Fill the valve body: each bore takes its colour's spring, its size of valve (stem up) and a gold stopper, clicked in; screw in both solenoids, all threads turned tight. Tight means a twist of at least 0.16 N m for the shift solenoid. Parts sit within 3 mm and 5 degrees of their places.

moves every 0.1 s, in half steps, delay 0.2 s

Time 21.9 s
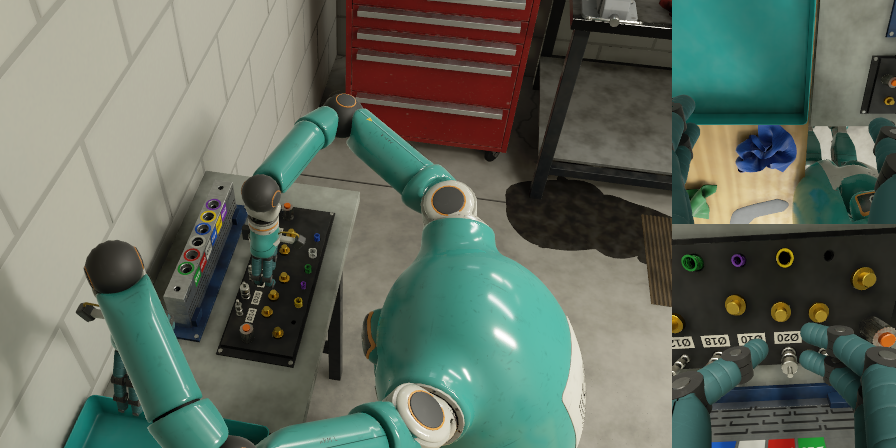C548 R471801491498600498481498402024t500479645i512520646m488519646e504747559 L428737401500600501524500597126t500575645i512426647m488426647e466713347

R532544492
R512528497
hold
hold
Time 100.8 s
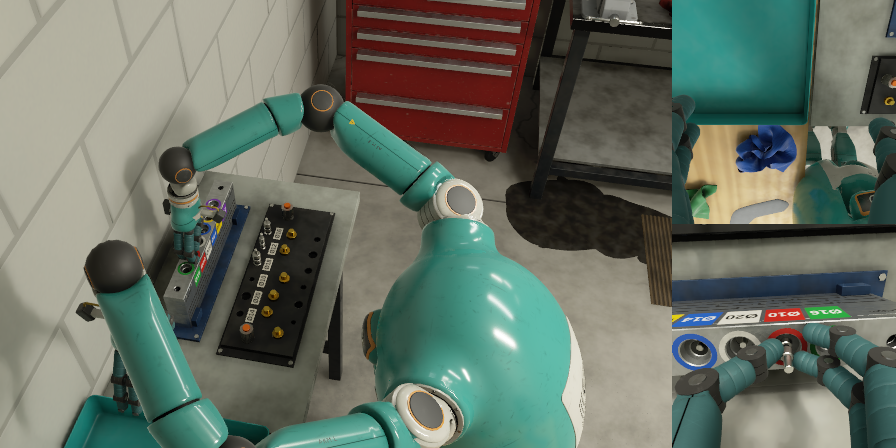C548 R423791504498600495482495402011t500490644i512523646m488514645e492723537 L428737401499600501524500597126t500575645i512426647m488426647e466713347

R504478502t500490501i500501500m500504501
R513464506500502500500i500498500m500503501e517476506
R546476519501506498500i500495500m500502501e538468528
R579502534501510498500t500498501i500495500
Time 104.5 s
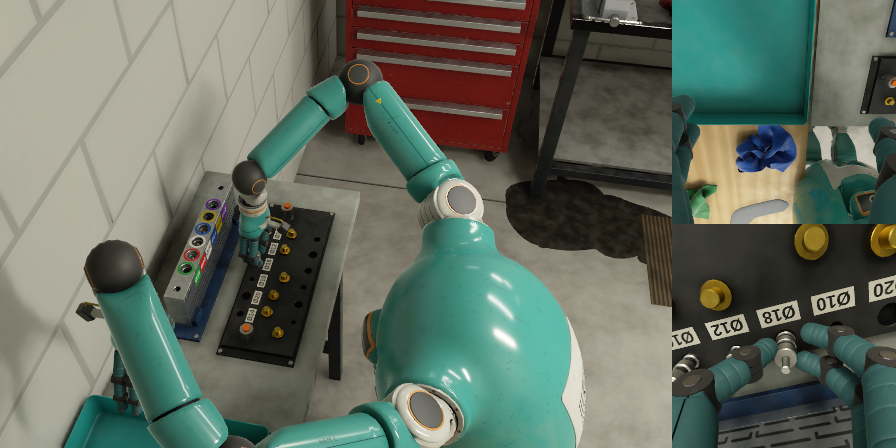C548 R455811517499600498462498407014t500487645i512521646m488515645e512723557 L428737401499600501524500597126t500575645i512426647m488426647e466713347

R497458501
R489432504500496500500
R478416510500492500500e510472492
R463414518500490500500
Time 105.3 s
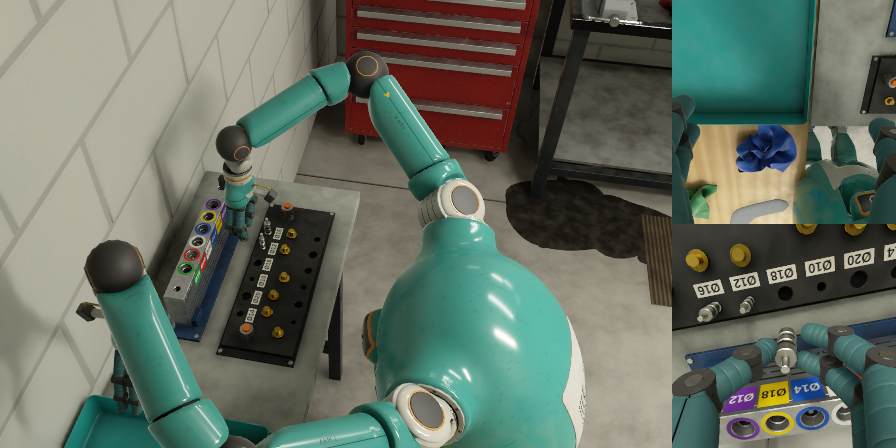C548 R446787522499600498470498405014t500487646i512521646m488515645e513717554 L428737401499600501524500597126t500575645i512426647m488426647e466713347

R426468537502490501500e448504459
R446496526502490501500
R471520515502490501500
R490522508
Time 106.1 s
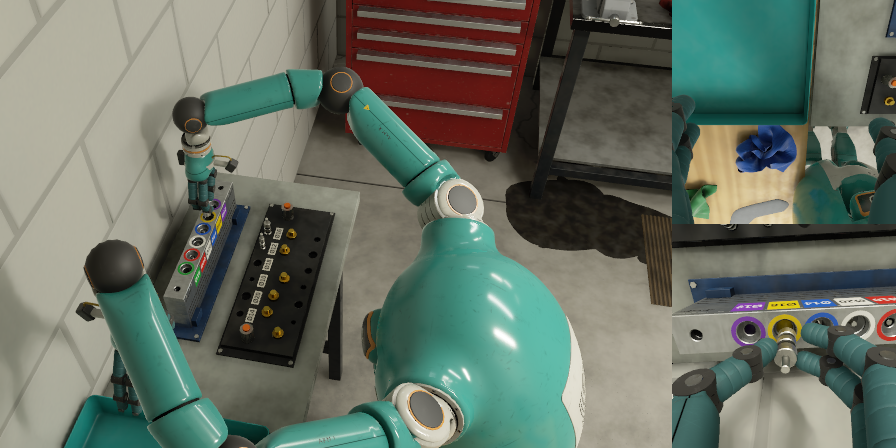C548 R429781531500600498481498402014t500487646i512521646m488515645e502720547 L428737401499600501524500597126t500575645i512426647m488426647e466713347

hold
R500502500503500497500
R499504497510500493500
R499506497
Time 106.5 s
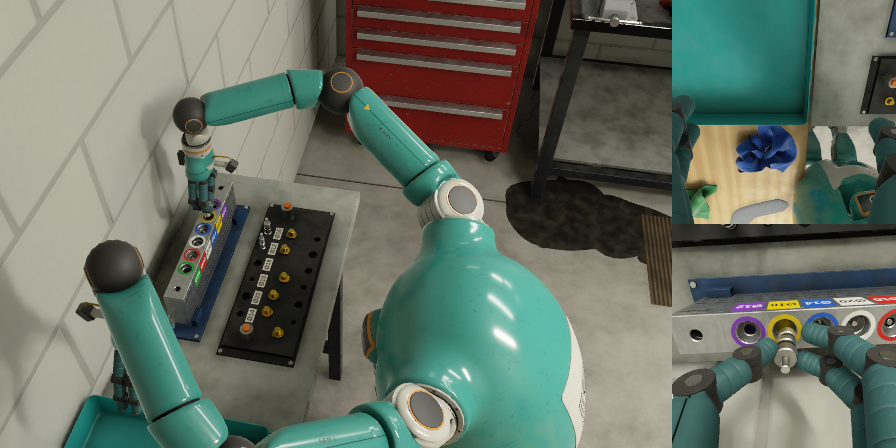C548 R429782531501600500481500402014t500487646i512521646m488515645e502720546 L428737401499600501524500597126t500575645i512426647m488426647e466713347

R500508500
R501514503
R502518501
R501520498
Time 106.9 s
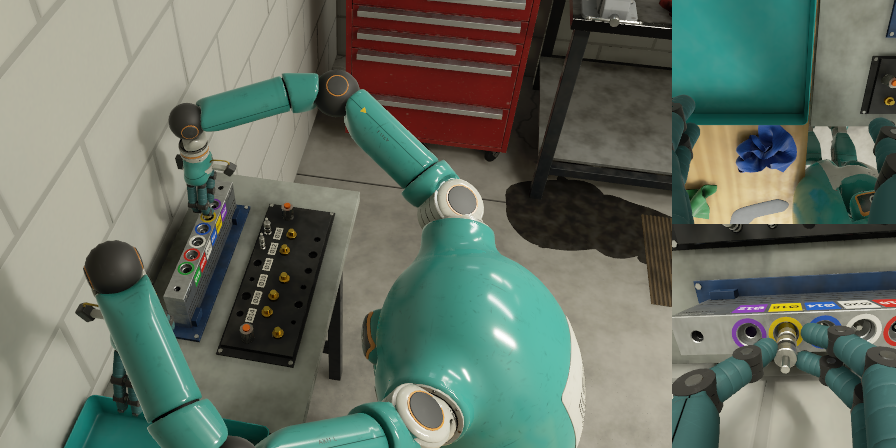C548 R429784531503600503481503402014t500487646i512521646m488515645e500721545 L428737401499600501524500597126t500575645i512426647m488426647e466713347

R498520499
R500522500
R500522500
R500516500
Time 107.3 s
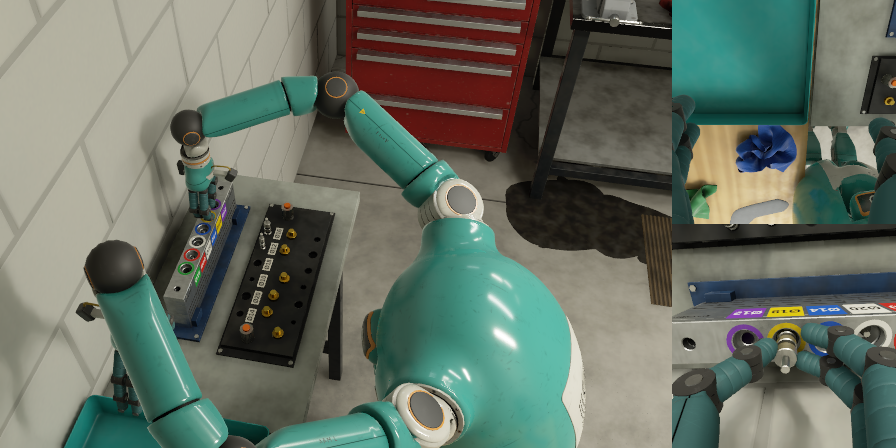C548 R428788531503600503481503402014t500487646i512521646m488515645e500723546 L428737401499600501524500597126t500575645i512426647m488426647e466713347

hold
hold
hold
Rt500502499m500496499
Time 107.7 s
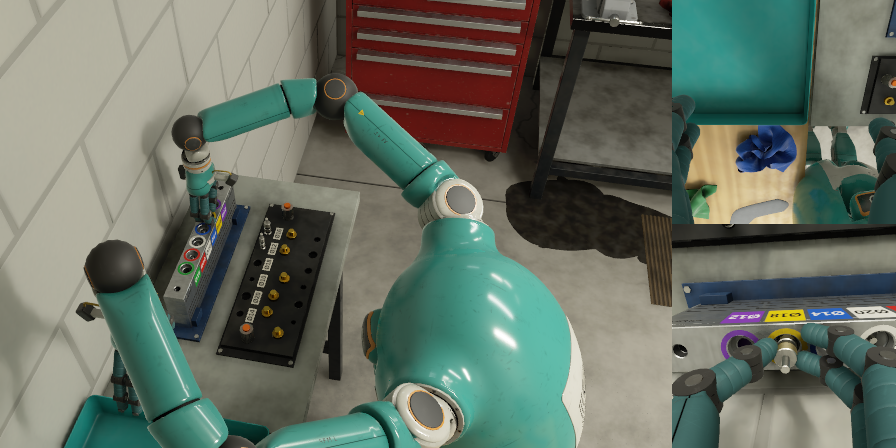C548 R428791531502600503481503402014t500487646i512521646m488515645e499724546 L428737401499600501524500597126t500575645i512426647m488426647e466713347

Rt500501500m500499500
Rt500498500i500502500m500501500
Rt500497500i500503500m500503500
Rt500496500i500504500m500503500
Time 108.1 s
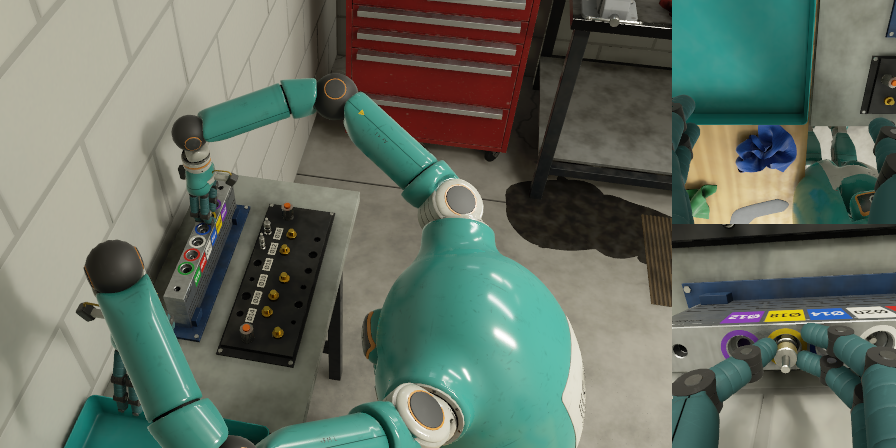C548 R428791531502600503481503402016t500486646i512521646m488516646e499724546 L428737401499600501524500597126t500575645i512426647m488426647e466713347

R500496500t500493500i500501500
R502480501i500498500
R509468500i500497500e509482500
R541478497500502500500i500497500e536472518
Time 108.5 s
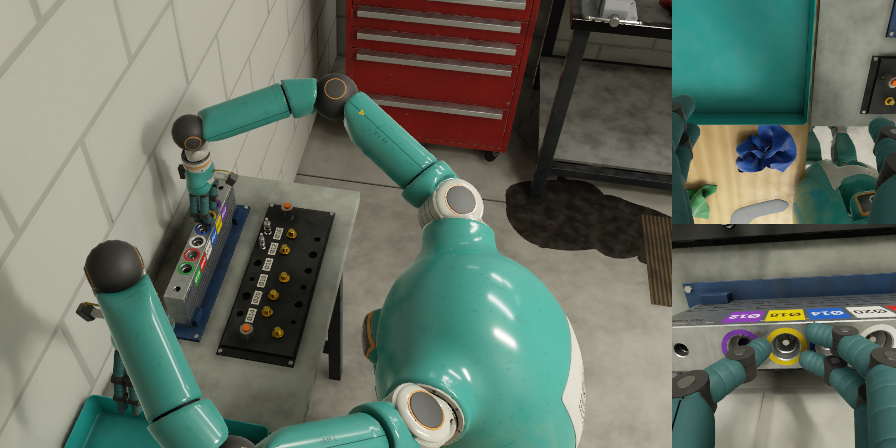C548 R429789531503600503481503402025t500479646i512523646m488519646e500723546 L428737401500600501524500597126t500575645i512426647m488426647e466713347

R575500494497506501500m500501501
R589526497497506503500
R588538496497506503500
R581552495497506501500e558504542
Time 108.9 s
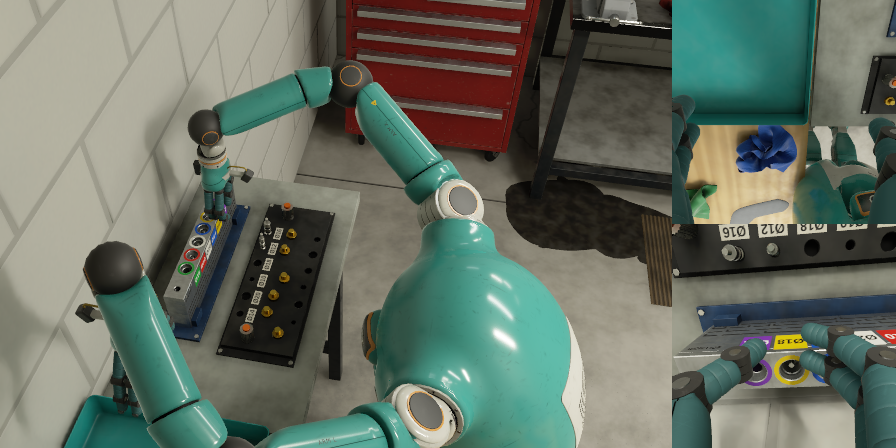C548 R444789530501600501478501403025t500478646i512520646m488520647e511719554 L428737401499600501524500597126t500575645i512426647m488426647e466713347

R572558495497506501500
R546554496496508500500
R522546499496506500500
R506526501497504501500
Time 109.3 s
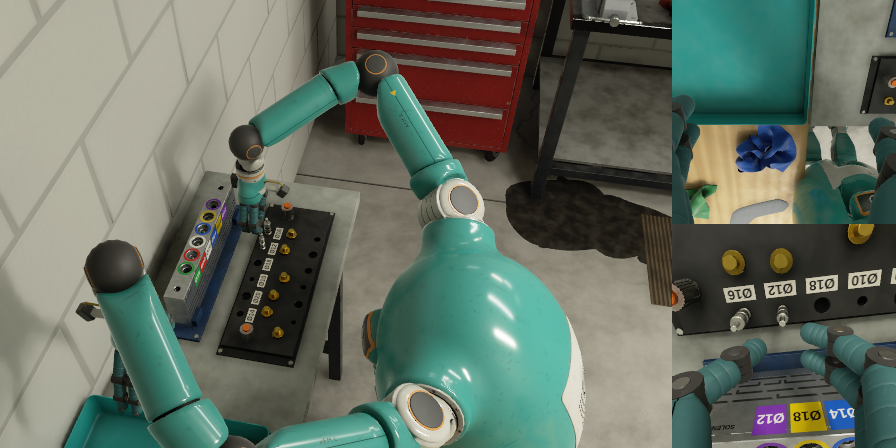C548 R457801529500600499473499404025t500478646i512520646m488520647e521721562 L428737401500600501524500597126t500575645i512426647m488426647e466713347

hold
R500500500
hold
R500502500
R500516500
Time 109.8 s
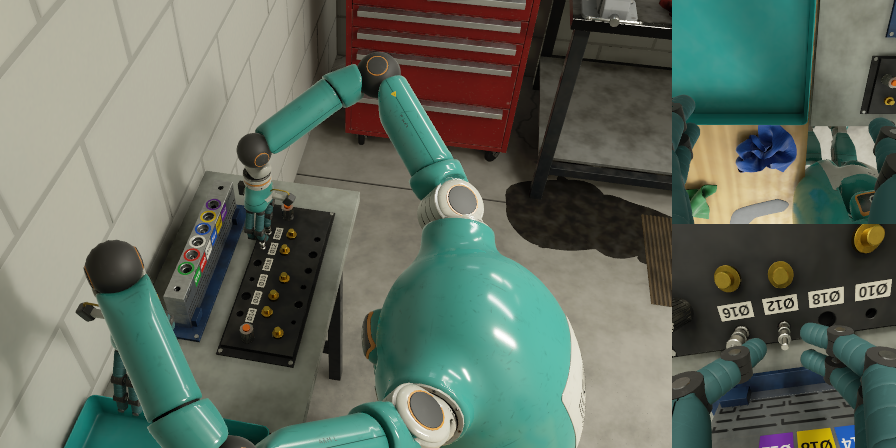C548 R457803529499600498471498404025t500478646i512520646m488520647e522722562 L428737401499600501524500597126t500575645i512426647m488426647e466713347

R500530500
R500536500
R502534501
R502522501
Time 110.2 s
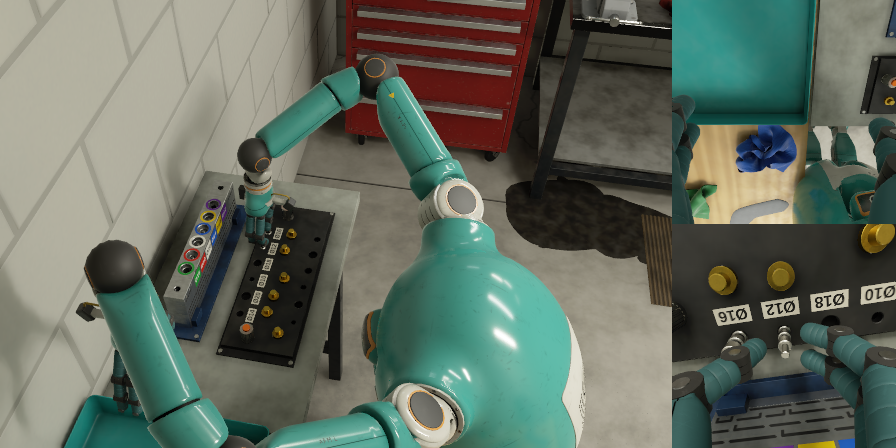C548 R457809529500600498471498404025t500478646i512520646m488520647e520724563 L428737401499600501524500597126t500575645i512426647m488426647e466713347

R500508500e495496496
hold
hold
Rt500504501m500497501
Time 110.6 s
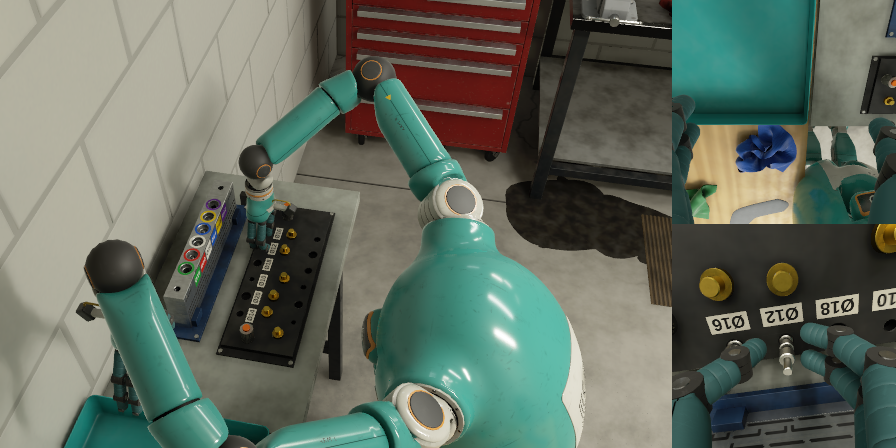C548 R457811529499600498471498404025t500478646i512520646m488520647e519724562 L428737401499600501524500597126t500575645i512426647m488426647e466713347

Rt500507499m500493498
Rt500508498
Rt500508498m500493498
Rt500507498m500493497
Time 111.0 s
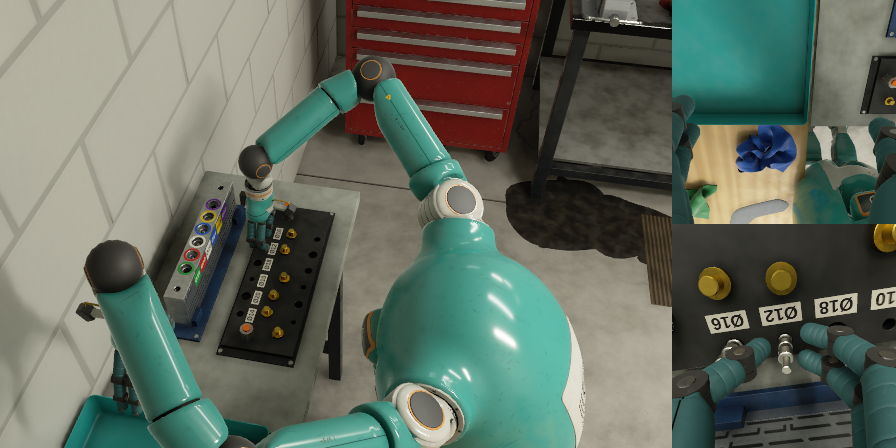C548 R457811529499600498471498404017t500484645i512520646m488515646e519724562 L428737401500600500524500597126t500575645i512426647m488426647e466713347

Rt500507498
Rt500506498m500494497
Rm500494497
Rt500505499
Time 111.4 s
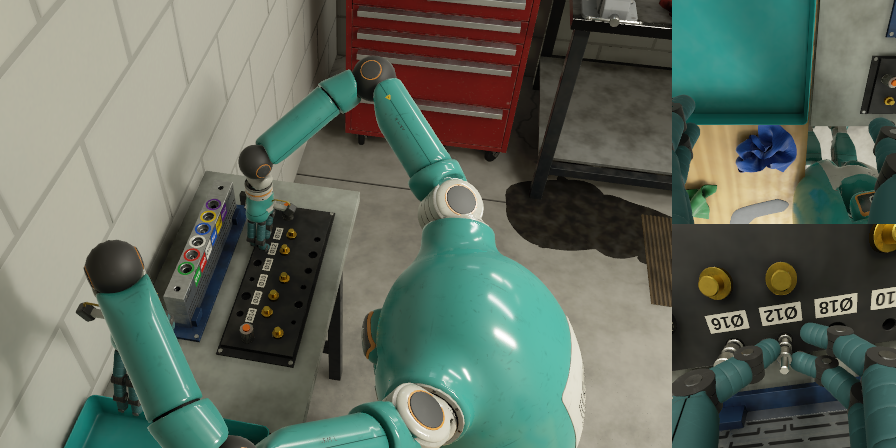C548 R457811529499600498471498404010t500489644i512520646m488512644e519725562 L428737401499600501524500597126t500575645i512426647m488426647e466713347

hold
hold
hold
R500480500
R497456501
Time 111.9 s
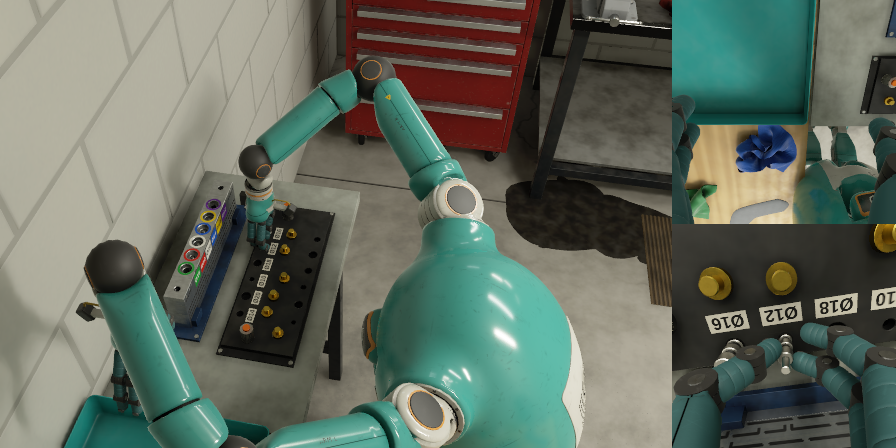C548 R457811529499600498471498404009t500490645i512520646m488512644e519725562 L428737401499600501524500597126t500575645i512426647m488426647e466713347

R489432504500498500500
R479418508500496500500
R463414514500494500500e494476484
R449420521500494500500e479478478
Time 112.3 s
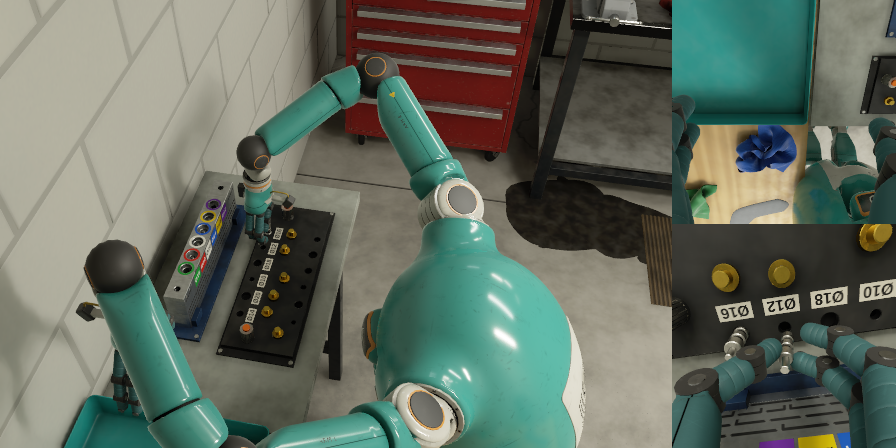C548 R456800530499600498472498404009t500490645i512520646m488512644e521721562 L428737401499600501524500597126t500575645i512426647m488426647e466713347

R438430525500494500500e467484472
R430438530500494500500
R424454532
R422466531502496501500
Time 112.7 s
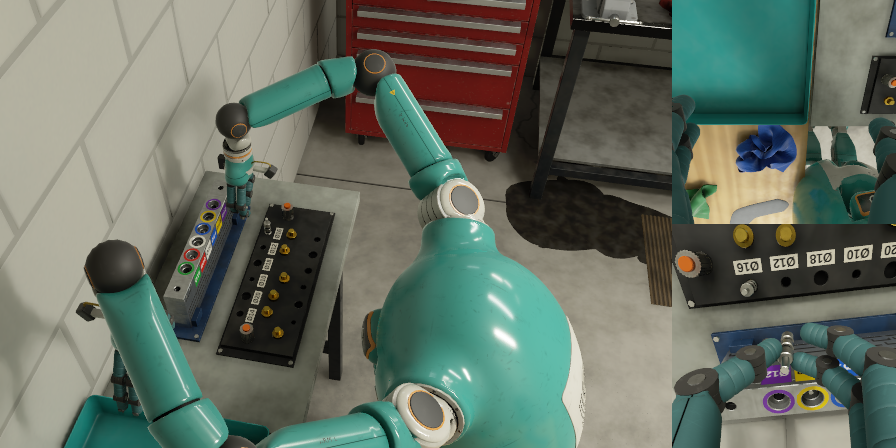C548 R445784535499600498477498403009t500490645i512520646m488512644e515718556 L428737401499600501524500597126t500575645i512426647m488426647e466713347

R444498521502494501500
R470520513500494500500
R489520506
hold
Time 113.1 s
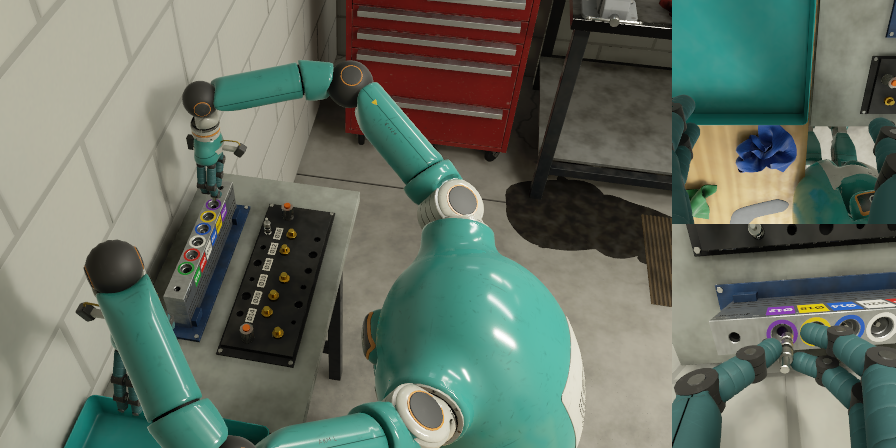C548 R431780540500600498481498402009t500490645i512520646m488512644e505721550 L428737401499600501524500597126t500575645i512426647m488426647e466713347

hold
R502500501502500501500
hold
hold
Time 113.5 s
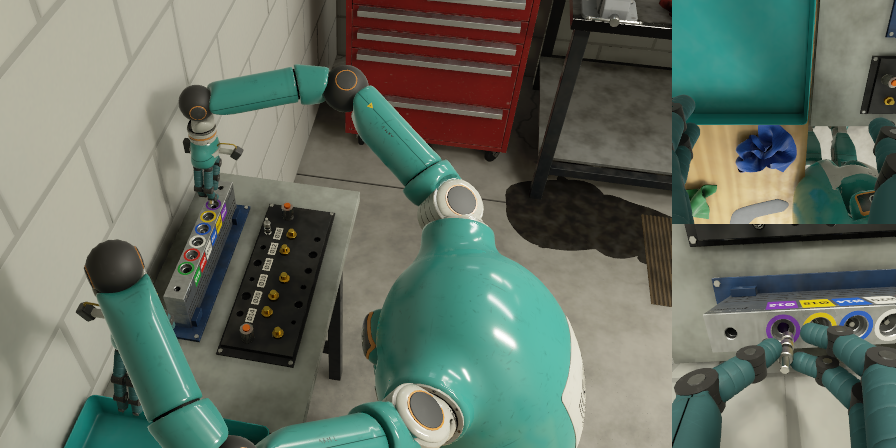C548 R430781540500600498482498402009t500490645i512520646m488512644e505722550 L428737401499600501524500597126t500575645i512426647m488426647e466713347

R499502502507500494500
R497506501511500490500
R498508499510500492500
R500510500e493496490
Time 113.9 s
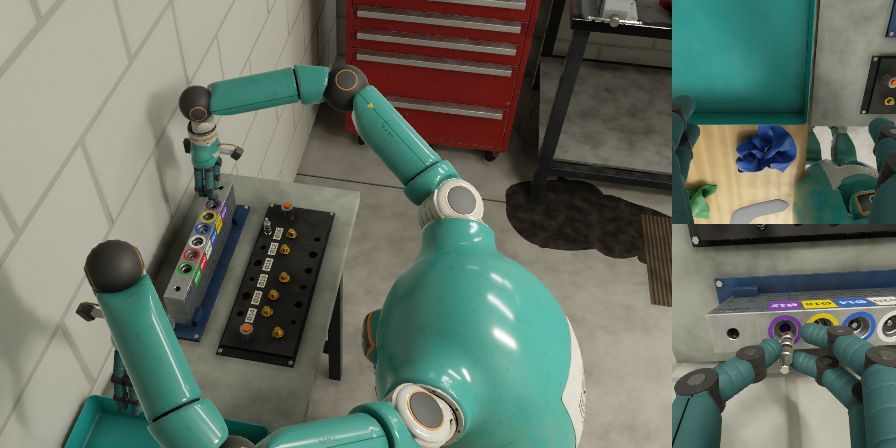C548 R430782541503600502482503402009t500490645i512520646m488512644e502722548 L428737401499600501524500597126t500575645i512426647m488426647e466713347

R502512501
R501516498
R500522500
R500522500
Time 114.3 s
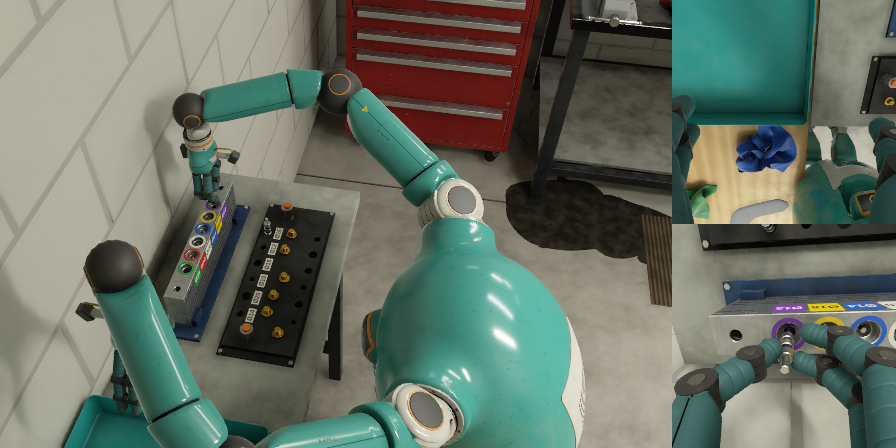C548 R430784541505600505482505402009t500490645i512520646m488512644e501722547 L428737401499600501524500597126t500575645i512426647m488426647e466713347

R500522500
R500522500
R500514500
hold
